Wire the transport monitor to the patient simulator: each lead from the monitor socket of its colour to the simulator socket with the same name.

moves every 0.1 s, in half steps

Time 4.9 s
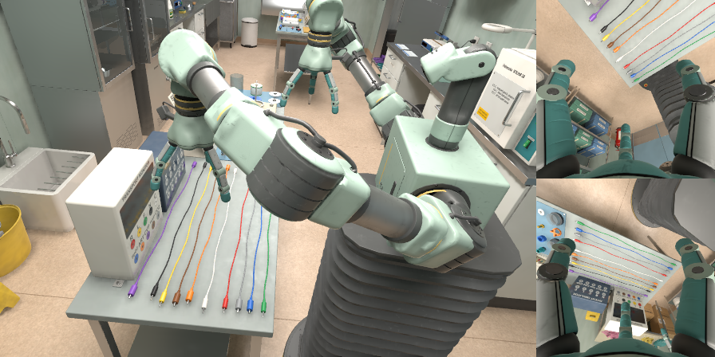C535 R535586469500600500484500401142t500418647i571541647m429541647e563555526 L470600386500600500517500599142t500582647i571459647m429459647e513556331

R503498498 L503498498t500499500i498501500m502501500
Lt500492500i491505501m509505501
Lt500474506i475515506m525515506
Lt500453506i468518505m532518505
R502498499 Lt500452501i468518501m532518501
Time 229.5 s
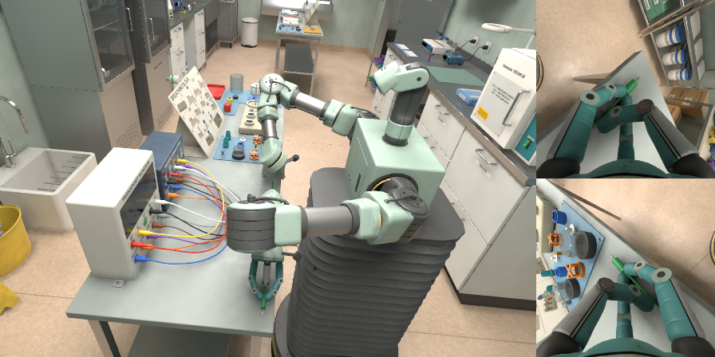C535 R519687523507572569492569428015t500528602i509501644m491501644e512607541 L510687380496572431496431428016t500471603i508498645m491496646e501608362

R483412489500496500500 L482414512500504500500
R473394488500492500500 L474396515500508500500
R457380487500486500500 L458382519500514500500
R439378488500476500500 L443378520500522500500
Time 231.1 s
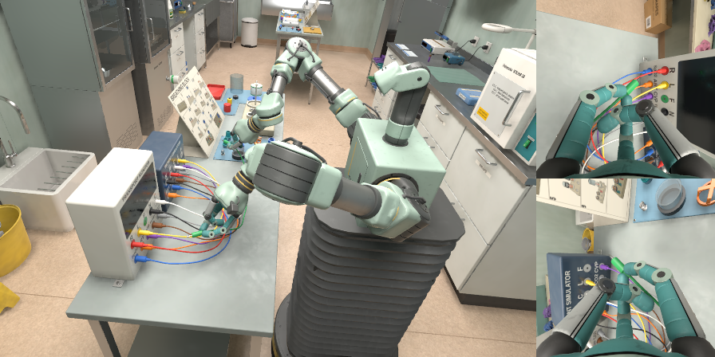C535 R474653516443573538561568461015t500528603i509501644m491501644e531576551 L467653403439573470434432468015t500472603i508498645m491496646e514576360

R420516483500438500500e508544544 L424516556500556500500
R417518482498442501500e503548539 L421518555500554500500
R418522484498448501500e497548527 L421522551503550501500
R422526486498456501500 L423524543503544501500
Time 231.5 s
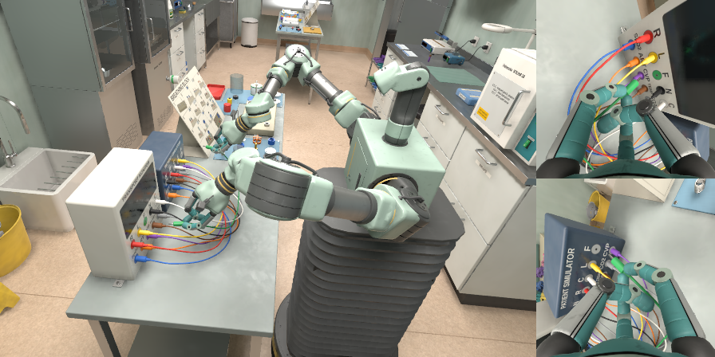C535 R459657513434573516571568483015t500528602i509501644m491501644e532584557 L453657414433574490427432491015t500471603i508498645m491496646e511583358

R428526490498464501500 L430528530503534501500
R436524492498472501500 L437526523500526500500
R450520496500482500500 L451522515500518500500
R464516497500488500500 L465516510501512502500e486524508
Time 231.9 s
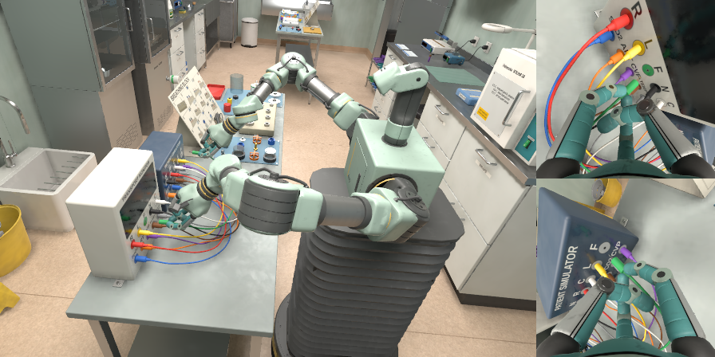C535 R447662511432574505573568495015t500528603i509501644m491501644e530591559 L442662418433574501426433502015t500471603i508498645m491496646e507590357

R480508497 L482508505
L494502501
L500498500500502500500
hold
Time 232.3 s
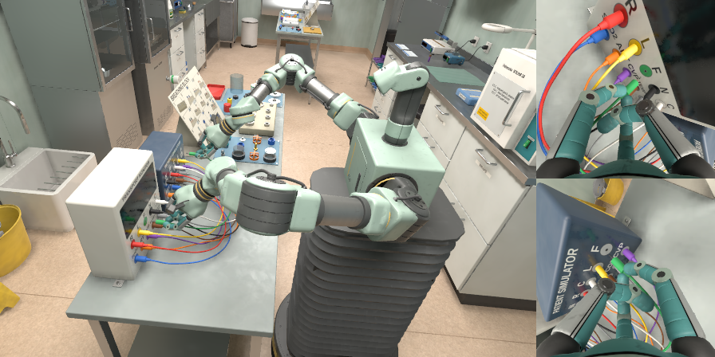C535 R445662511432573503573568496015t500528602i509501644m491501644e529592558 L440663419432574502426432503015t500471603i508498645m491496646e507592358

hold
R502498499
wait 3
R503496496
hold
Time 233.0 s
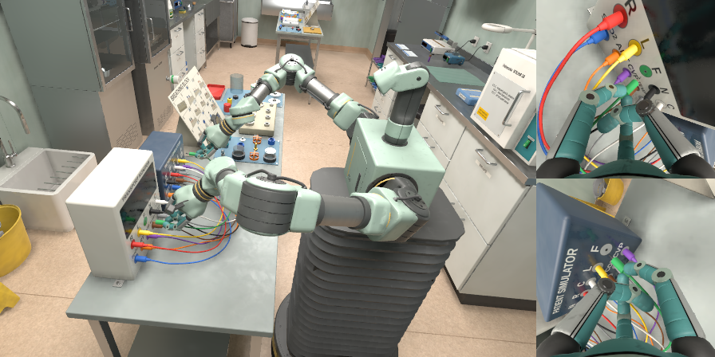C535 R445662511432573504573568496015t500528603i509501644m491501644e529592558 L440663419433574503426432504015t500472603i508498645m491496646e507592358

hold
hold
R495502498501502497500 L493498499502498499500
R486504499502502495500 L487496501503496496500
R481504499 L482498501
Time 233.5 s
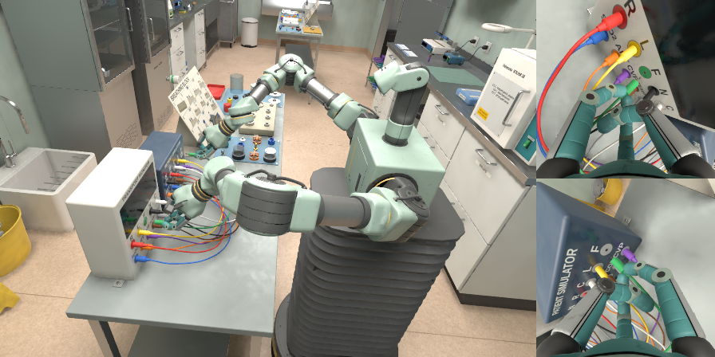C535 R444663511433574504574567495015t500528602i509501644m491501644e527592557 L439663419433574502426433502015t500471603i508498645m491496646e506592358

R483500498501502497500 L482496501
R486498499 L484498500
R486496499 L484496500
R489496501
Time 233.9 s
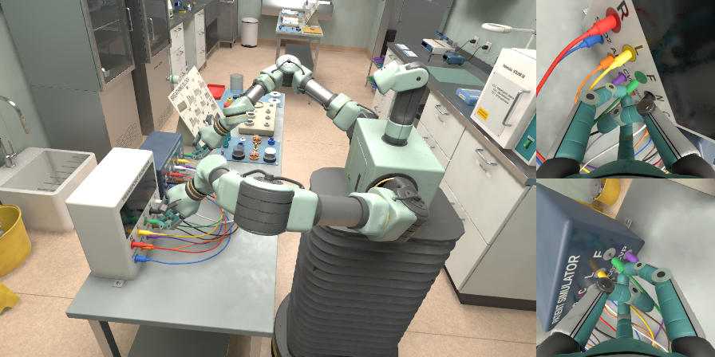C535 R441663511434575505575566495015t500528603i509501644m491501644e526593555 L435663419434575502425434502015t500471603i508498645m491496646e506593359

L496498500
hold
L500498500
hold
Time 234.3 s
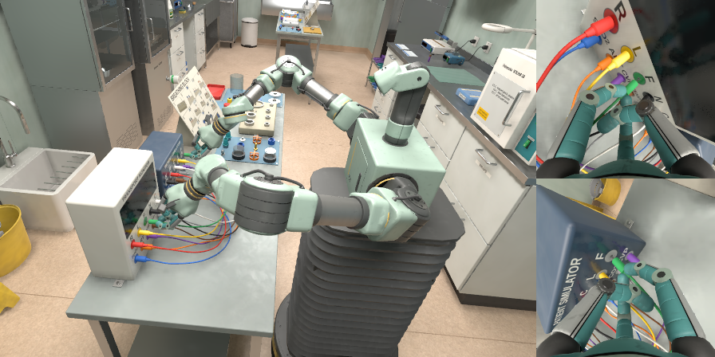C535 R440663511434575505575566495015t500528602i509501644m491501644e525593555 L435663419434575502425434502016t500471603i508497645m491496646e505593360

R499498498 L499498498
R493498499 L492498498
R484498500e491500489 L485498497
R478496501 L477496499
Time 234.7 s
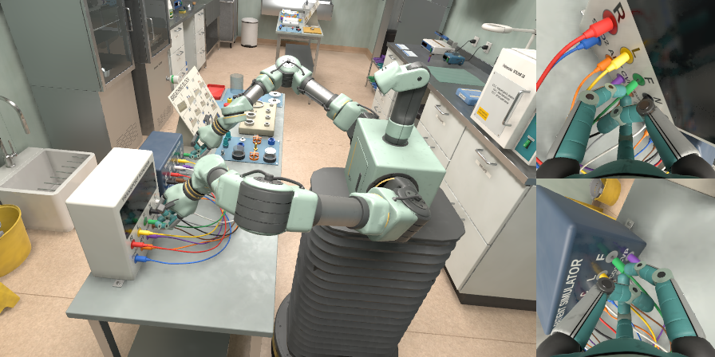C535 R439663511434575505575566495015t500528602i509501644m491502645e525593554 L434663419434575502425434502016t500471603i509497645m491495646e505594360

R475494500 L475494500
R470490500 L471490502
R469490501 L469488501
R473490501 L472490499
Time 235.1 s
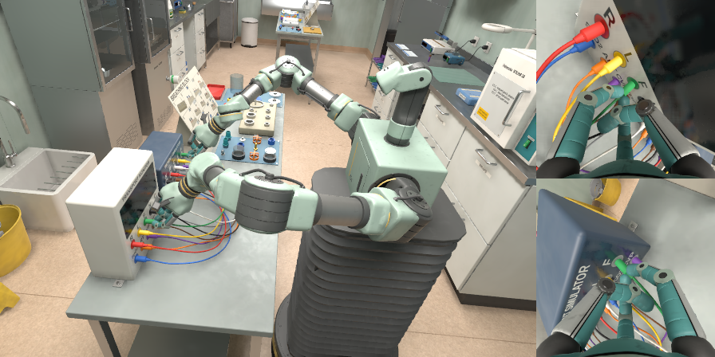C535 R437663511435576505575565495017t500528603i509506645m491506645e523593552 L431662420434575502425434502019t500472603i509492646m491491646e504594362

R480488502 L481490499
R491496500499500503500 L492496498i486509492m513510493
R502502499 L503504496m513511492
R509506500 L510506497i486510491
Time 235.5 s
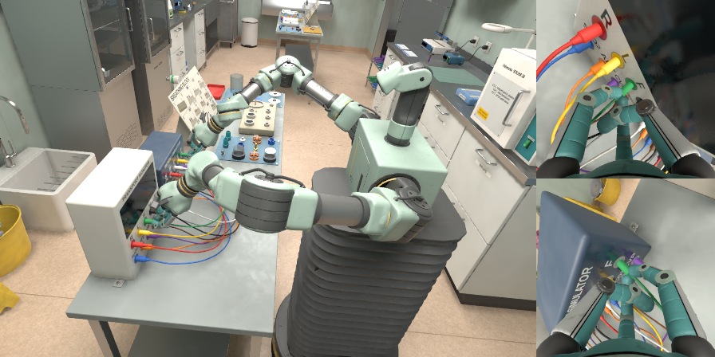C535 R436662511435576505576565495019t500528602i509508646m491508645e523593552 L431661420435576502424435502020t500471603i509491646m491490647e504594362

R512504498 L511504496i486508492
Ri487496493m512495493 L510500497i487504493m513505493
R506498499
hold
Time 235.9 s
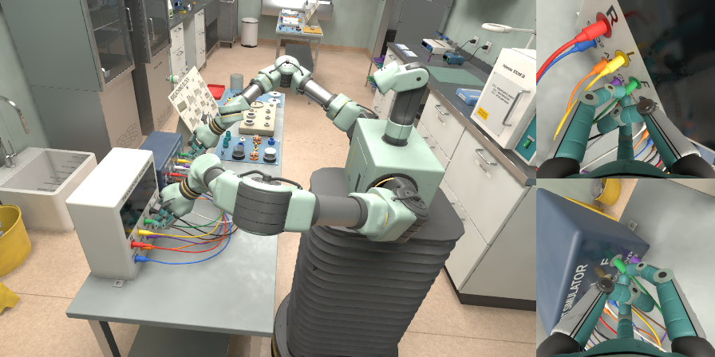C535 R437663511434575505575566495016t500528603i509504645m491503644e524593554 L432663419434575502425434502016t500471603i508496645m491494646e505594360

L503496498
hold
hold
hold
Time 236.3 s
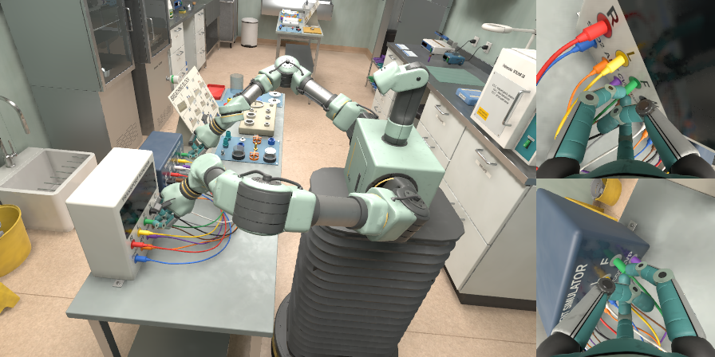C535 R437663511434575505575566495015t500528602i509503645m491503644e524593554 L432662419434575502425434502015t500471603i507496645m491495646e505594360

hold
R506498499 L503498498
hold
hold
hold
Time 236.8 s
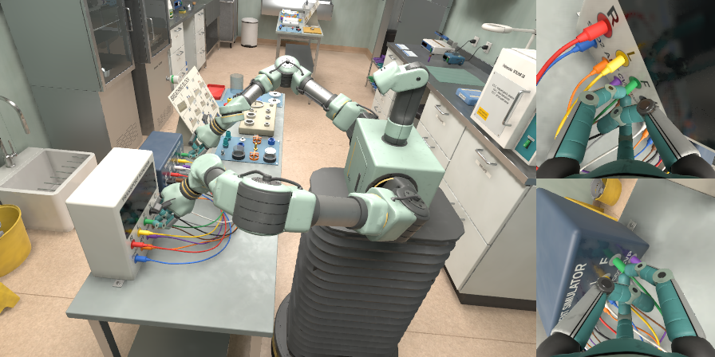C535 R438663511434575505575566495014t500528602i507502644m492502644e525593554 L432662419434575502425434502015t500471603i507496645m491495646e505594360

hold
hold
hold
Li509495500m494496500
Li513492498m489494499
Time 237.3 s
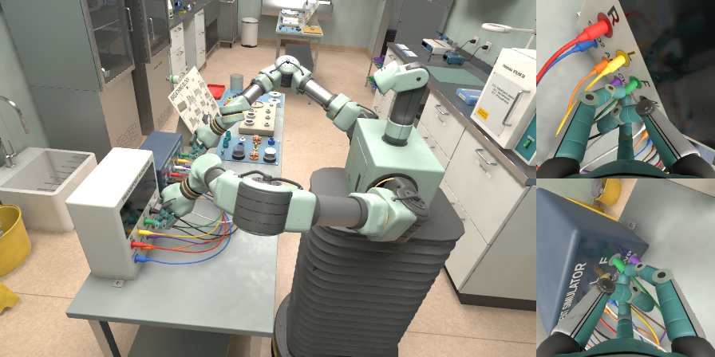C535 R438663511434575505575566495014t500528602i507502644m492502644e525593554 L432662419434575502425434502016t500471603i508496644m491495645e505594360

Lm486492499
Li507496501m492495501
Li499501503m501501502
Li495503503m506503502
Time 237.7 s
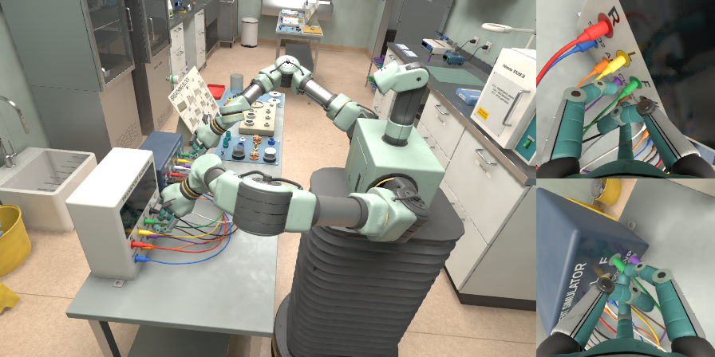C535 R438663511434575505575566495014t500528602i507502644m492502644e525593554 L432662419434575502425434502033t500471603i519489645m480488646e505594360

Lm506504501
hold
hold
hold
hold
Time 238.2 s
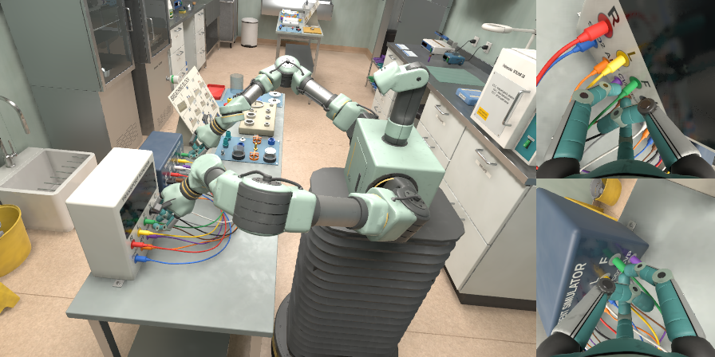C535 R438663511434575505575566495014t500528603i507502644m492502644e525593554 L432662419434575502425434502024t500471603i514492646m486492647e505594360

Ri512507501m490506499
Ri515509500m487507498
Ri514508499m487507498
R502496499i507504502m494504502
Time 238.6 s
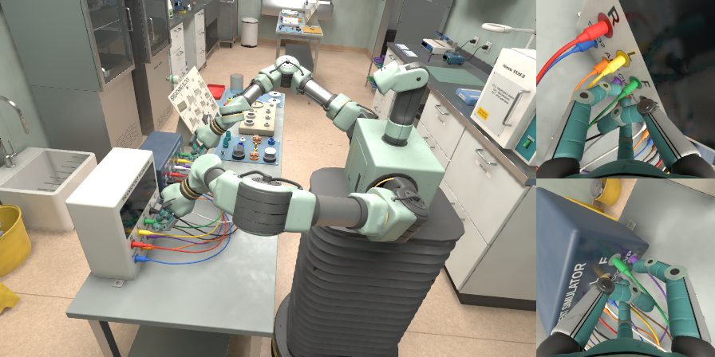C535 R438663511434575505575566495032t500528602i520510643m481508641e525593554 L432662419434575502425434502024t500471603i514492646m486492647e505594360

Ri497499503m502500504
Ri494498503m506499504
Ri493497501
Rm504499501
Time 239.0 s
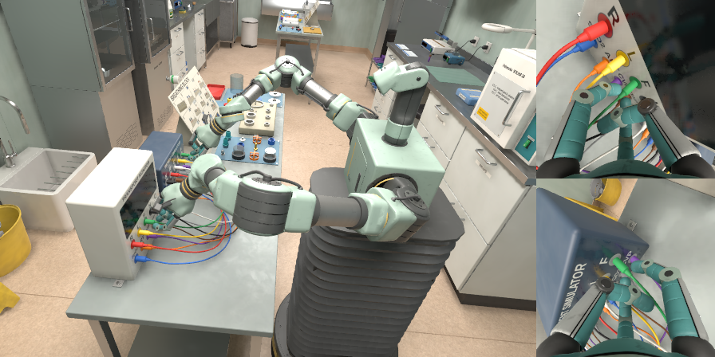C535 R438663511434575505575566495026t500529602i515508647m485508646e525593554 L432662419434575502425434502024t500471603i514492646m486492647e505594360

hold
hold
hold
R517484498t500487521i501501500m499501500 L517484498t500513522
R533468498t500454541i508506500m492505500 L532470496t500548542i507496500m493496500e512474493
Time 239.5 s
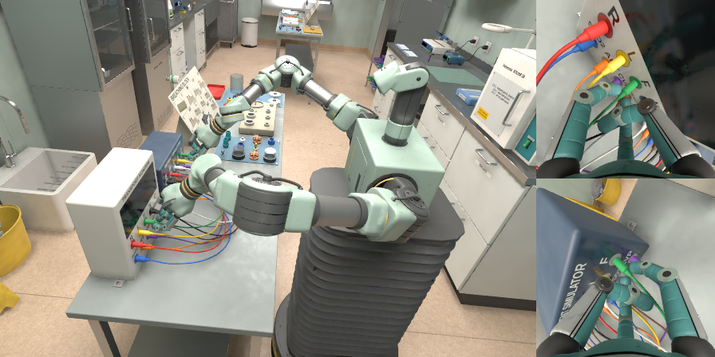C535 R438663511434575505575566495023t500526608i514507646m486508646e525593554 L433662419434575502425434502023t500474608i514492646m486492647e505594360

R553450496t500441538i516510500m484509500 L552450492t500552537i515492500m485491500
R568438494t500451521i521512500m479512500e536456516 L567440488t500552520i521488500m479488500
R583434493t500463506i521512500m479512500e546450520 L582434482t500537505i522487500m478487500
R592432493e551450522 L591434479t500523501
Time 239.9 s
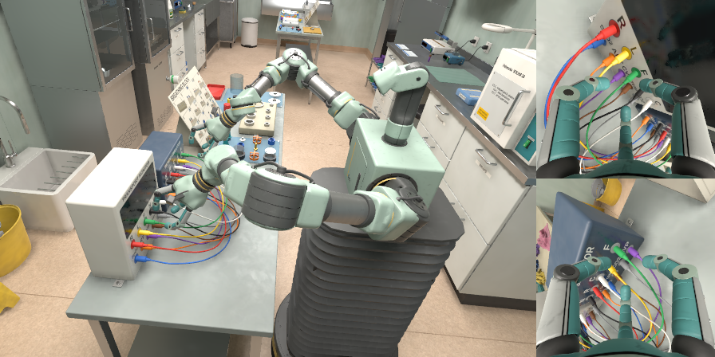C535 R449654510434575505575566495060t500464646i534519647m466519647e532586558 L443653417433575502425433502059t500536646i533481647m467481647e511585355

R598434491e555454525 L599436473t500512500
R601436492t500496500e556458524 L600438470
R596442492e555462520 L595444470
R592448493e551468518 L589448471
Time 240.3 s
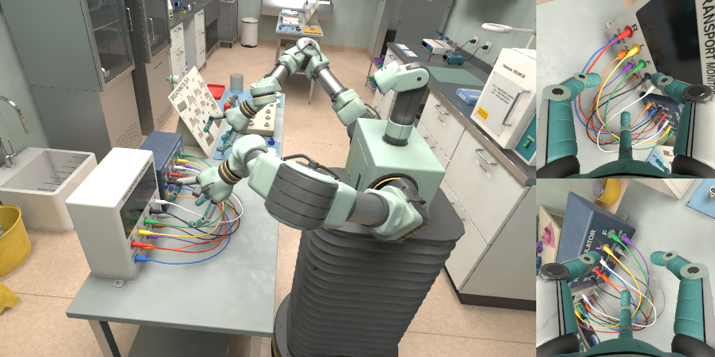C535 R466643509434575505575566494079t500452647i541524646m459524646e542578562 L460642412433575502425433502079t500548646i541476646m459476646e520576347

R580454492e544472514 L580456476
R571458493e540474510 L570460477
R559464495 L558466481
R551470497 L550470484
